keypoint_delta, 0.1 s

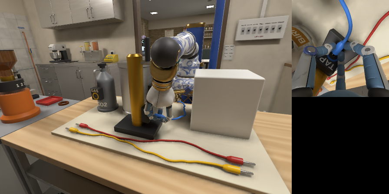R 38 245 454, -4 92 39, -35 36 -87, 17, tips 0 -19 146, 16 7 145, -10 8 145. Base. Camera 1114, -1 34 94, 100 4 0

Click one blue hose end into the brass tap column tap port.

R498501501501499504498502496t500500500i501500500m499500500
